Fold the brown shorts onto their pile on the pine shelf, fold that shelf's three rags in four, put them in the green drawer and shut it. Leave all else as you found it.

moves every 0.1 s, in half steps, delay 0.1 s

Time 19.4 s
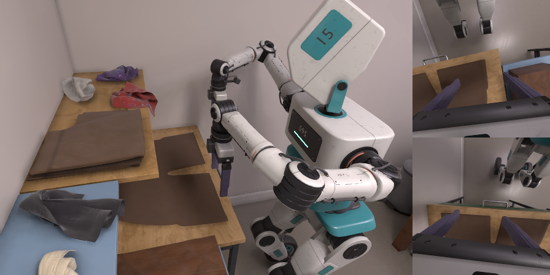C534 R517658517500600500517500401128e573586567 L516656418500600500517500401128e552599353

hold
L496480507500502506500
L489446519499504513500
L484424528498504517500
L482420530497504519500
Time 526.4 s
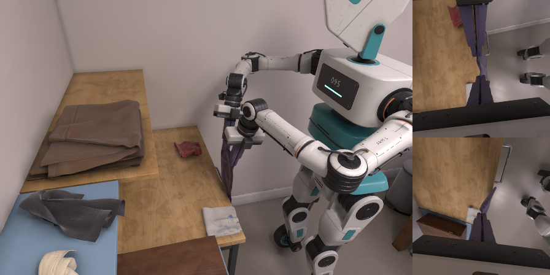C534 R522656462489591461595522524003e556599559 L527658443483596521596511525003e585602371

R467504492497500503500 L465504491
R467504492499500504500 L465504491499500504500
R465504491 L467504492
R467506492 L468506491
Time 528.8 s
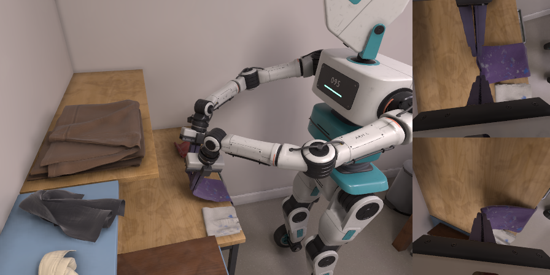C534 R486680453479588458591533523003e552610535 L491682434472594518594523524003e578609391

R491516498499500502500 L490518496
L496506499499500502500
R500500500
hold
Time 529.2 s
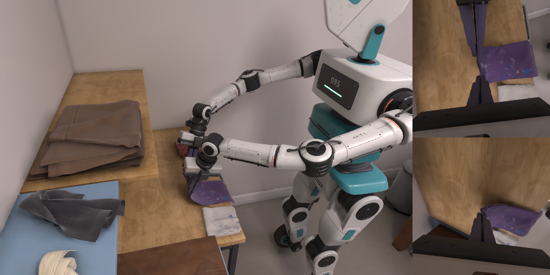C534 R485682453478588458591534523003e553611533 L490684434471594518594524524003e578610393

hold
R500500500
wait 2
R497500500 L498500499
R493502499500500503500 L496500499
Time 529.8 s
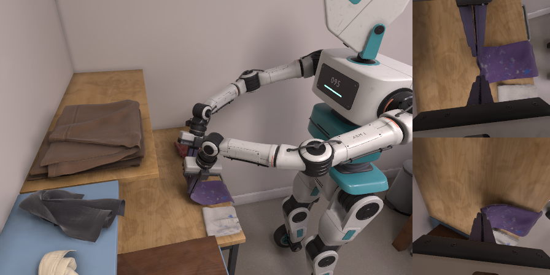C534 R485683453478588458591534523003e553611533 L490684434471594518594524524003e578610393

R490502496 L493502499499500502500
R491502498 L493502499
R502500501499502502500 L503502500500500503500
R517500504499500504500 L517500504499500504500
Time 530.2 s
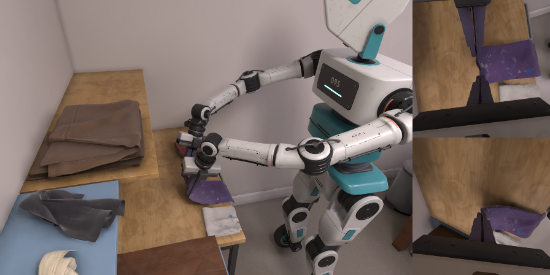C534 R484683452477587457591535523003e553612533 L489685434470594518594525524003e578610393

R530502508499500504500 L529502506499500504500
R533500508e501496538 L530500508500500503500
R532500509497500503500 L530502508500500503500
R530500508499500504500 L530502508499500504500
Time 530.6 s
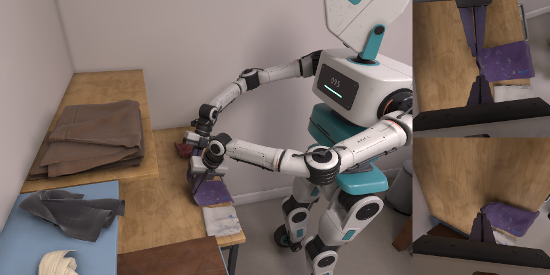C534 R490683454474586457590538522003e554611542 L495685435467593517593528523003e581612385

R533502508499500504500 L530500508
R533502508 L530502508500500503500
R530504508499498504500 L530504508499500504500
R530504508499498504500 L529504506499500504500
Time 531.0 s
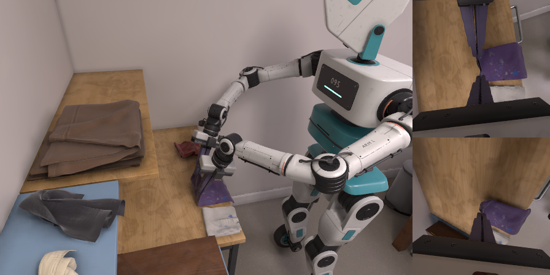C534 R498683456471585456588541522003e555612548 L502685437464592516592532523003e584613379

R530506508499500504500 L527504508499500504500
R530506508499500504500 L530506508499502504500
R530508508499500504500 L530506508499502504500
R530508508499500504500 L527506508499500504500
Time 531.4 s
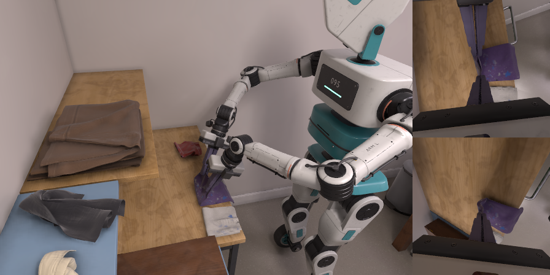C534 R504685457468584455587545522003e558614554 L509686439461591516591535522003e587615374

R529510506499500504500 L526508507
R526512507499500504500 L526512507499500504500
R526516507499500504500 L526514507499500504500
R527518508499500504500 L524516505499500504500
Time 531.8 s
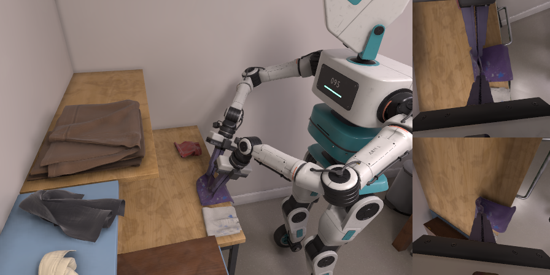C534 R511687459465582455585548521003e560616558 L515689440458590515590538522003e589617372

R526518507499500504500e511510515 L523516504499500504500
R524520505498500506500e512512513 L523520507498500506500
R524520505e518522513 L523520507498500506500
R526522507499500504500e524532513 L523518507499500504500
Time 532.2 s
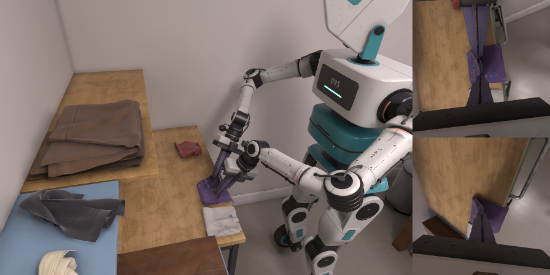C534 R516692460463580454584551521003e564620561 L520693441455588513588542522003e591620371

R523520507499500507500e528536514 L524518505499500504500
R524520505e532540512 L524520505499500504500
R523520507499500504500e535540512 L522520506499500504500
R523522507498500506500e536540510 L520520507499500507500
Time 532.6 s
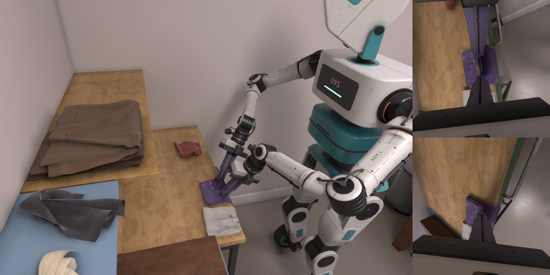C534 R522696462460579453582554520003e570628564 L525697443452587513587545522003e594623370

R516516506499500504500e527528508 L516514506
R507506501
hold
L500502500
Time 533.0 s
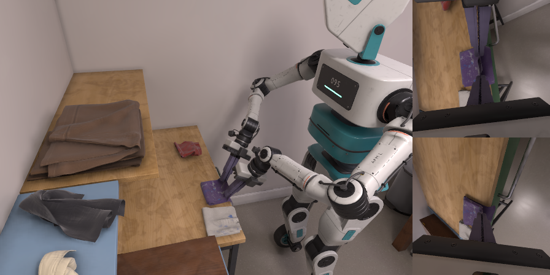C534 R524698462458578453581556520003e574632565 L527699443450586513586547522003e595625370

hold
R502500501500500500510 L500500500500500500510
R503502500500500500509 L501500498
R504502501500500500513e510512501 L503500500500500500513
R504500501e514516502 L506500502
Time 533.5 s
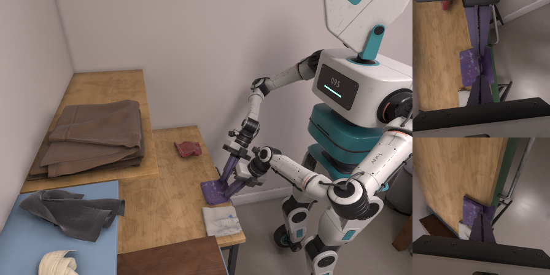C534 R524698462458578453581556520013e575633565 L527699443450586513586547522014e595625370

R509496502e515514505 L509496502
R515490505e518512507 L514490502499500502500
R522482508500500503504e519508514 L523482501499500504504
R529468512e527510521 L534470503499500504500
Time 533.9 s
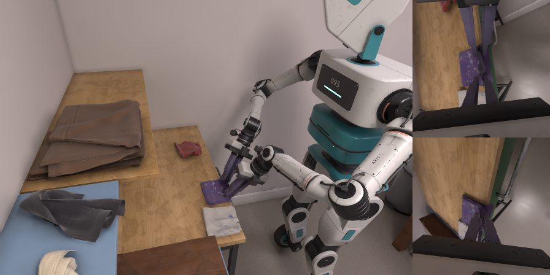C534 R527696463458577453580556520020e578635567 L531697444449585512585548521020e596625369

R531462513499500502500e526506522 L536462505499500504500
R519474509 L521474503
R506492502
hold
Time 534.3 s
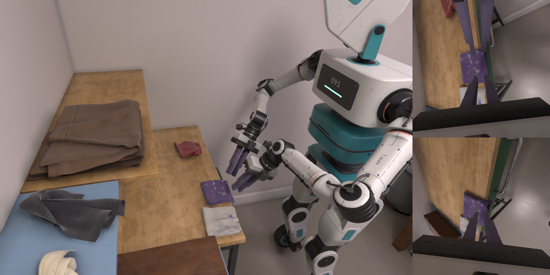C534 R532691465457577452580557520020e582636570 L536691444447584512584550521020e597624366

L499500502
hold
hold
R497498503502498501504 L500498500500500500503
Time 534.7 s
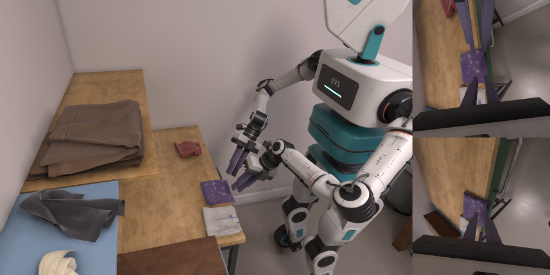C534 R532691465457577452580557520020e582636570 L536691444447584512584550521020e597624367

R494484516506490502500 L505490504503500500500
R489468531511482502507 L506482508504502498504
R486464538513478501500 L506478511504504498500
R484466537514476499507 L506476511504504501500
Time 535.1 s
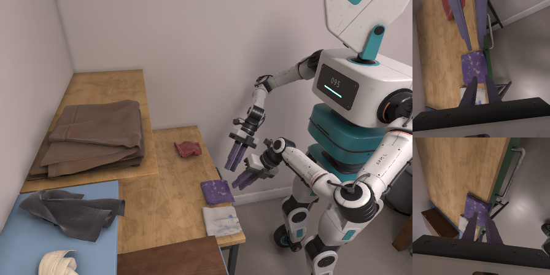C534 R530685471462580453576556533027e579629574 L537688446448584515585549521024e597623366

R483474535514476499500 L509476511506502500500
R483482535513476501503 L508478509506502500504
R480490535513476501500 L508478509506502500500
R478496534513476501500 L509478511504502498500
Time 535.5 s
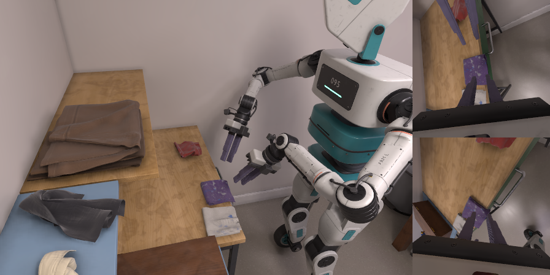C534 R526681479470584455568552552032e576620578 L539683448448583519585548522028e598622364

R477500533514476502500 L509478511504502498500
R477500533514476502505e486474501 L506478511506502500500
R474500533514476499500 L503486505
R470500532513476501500 L502496501500502500503
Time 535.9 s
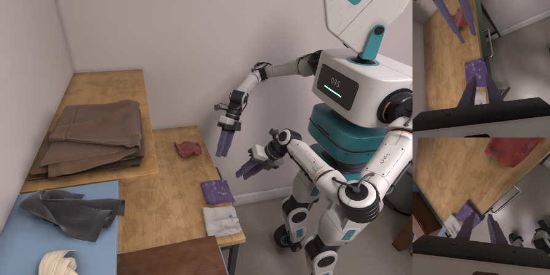C534 R520681486478589459557546569037e573615578 L540679450449583522586547522028e598620363

R471502530514476502500
R471500530514476502505 L500502500500500500500
R471500530514476502500
R469500529514476502500
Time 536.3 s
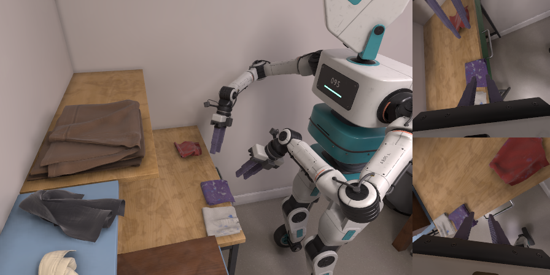C534 R514681493484592465542538582042e570613576 L540679450449583522586547521031e597620363

R468500531514478502500 L500500500
R470500532514478499505
R470500532514476499500
R470500532514476502500
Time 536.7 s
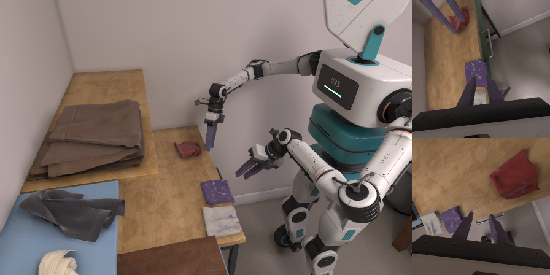C534 R507681500490596473526529592047e566611572 L540679450449583522586547521031e597620363

R470500535514476502500
R471502536514476502500
R474504536514478502500
R476506537514478502503
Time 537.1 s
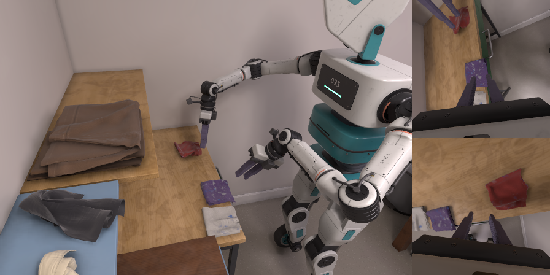C534 R501681508493598482509519598047e563609568 L540679450449583522586547521031e597620363

R476512537513476501500
R476518540514476499500
R475522541514476499500
R476526540514476502500
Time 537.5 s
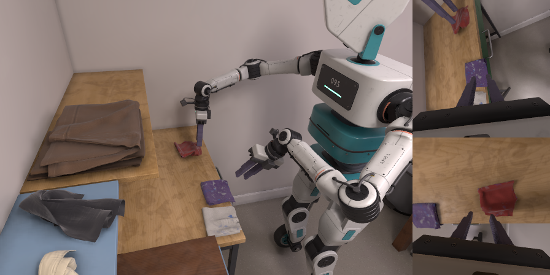C534 R495685517496599491490509599050e560608564 L540679450449583522586547521031e597620363

R477530541514478502500
R479530540513480501500
R486528525508486499500
R495524509504494501497
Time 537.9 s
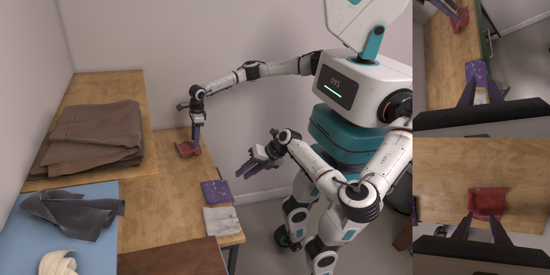C534 R491691524497600499476500597050e559609559 L540679450449583522586547521031e597620363

R498524499502500501497
R500528497500502500497
R500530500500500500497
R500530500
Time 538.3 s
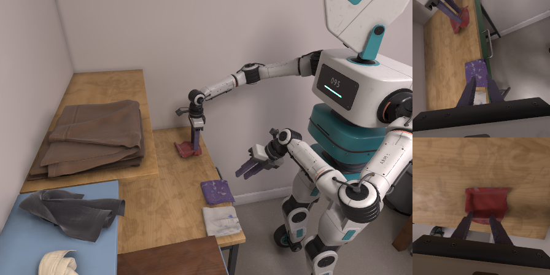C534 R491697524497600500476500597047e559612557 L540679450449583522586547521031e597620363

R500528500
R500522500
R500512500
hold
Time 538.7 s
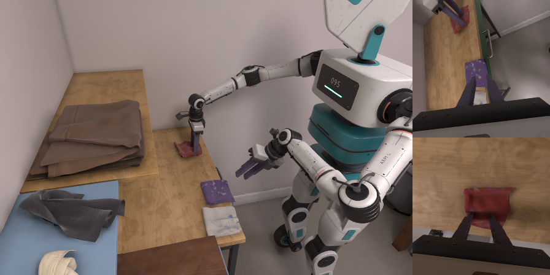C534 R491701524496600499475500597047e559614556 L540679450449583523586547521031e597620363

hold
hold
hold
L497500500
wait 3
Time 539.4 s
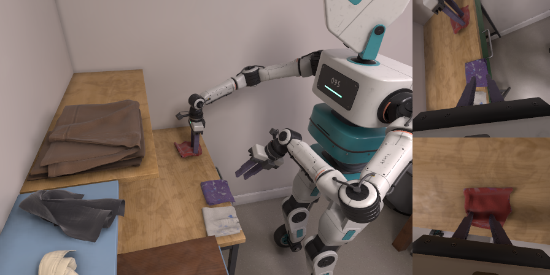C534 R491701524497600499475500597047e559614556 L540679450449583522586547521031e597620363

R506506502
R511506499
R515506498
R517502496
R520502496
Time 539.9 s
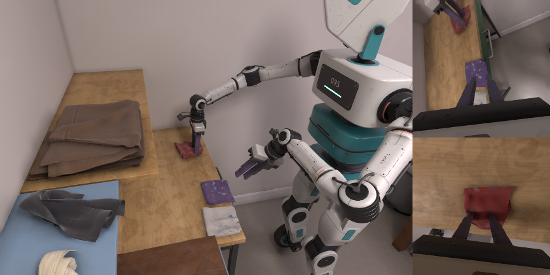C534 R493702523496600499475500597047e560614558 L540679450449583523586547521031e597620363

R521502494500500500500
R521502494
R521502491
R522502493
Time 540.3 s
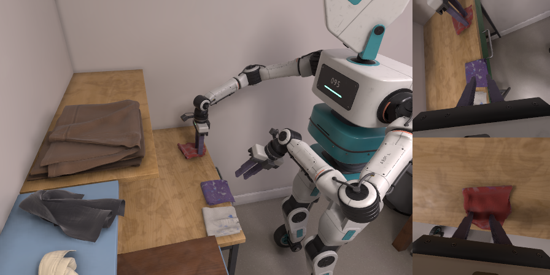C534 R498702522496600499476500597047e561614562 L540679450449583523586547521031e597620363

R522502493
R522500493
R521500494
R521502494
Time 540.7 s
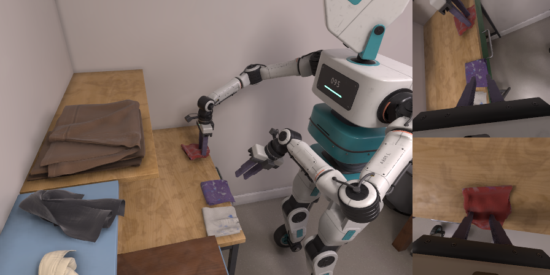C534 R503702520496600499476500597047e563614565 L540679450449583523586547521031e597620363

R519502493
R518500494
R515500495
R512502495
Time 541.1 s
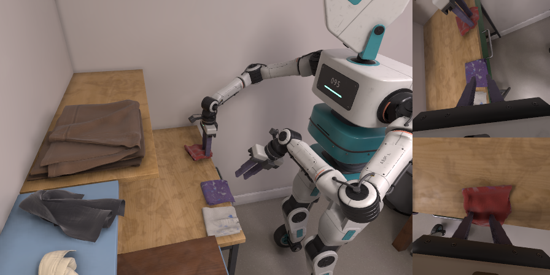C534 R507702519496600499476500597047e564614567 L540679450449583523586547521031e597620363

R512502495
hold
hold
hold
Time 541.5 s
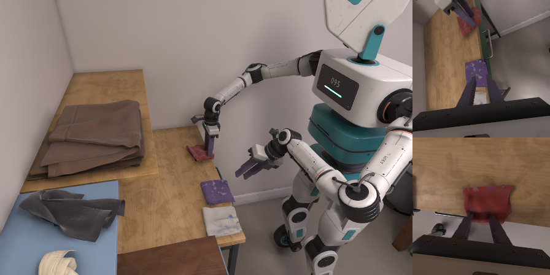C534 R509702518496600499476500597047e565614567 L540679450449583522586547521031e597620363

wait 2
R501500493
R503500484
R506500478
R507502477
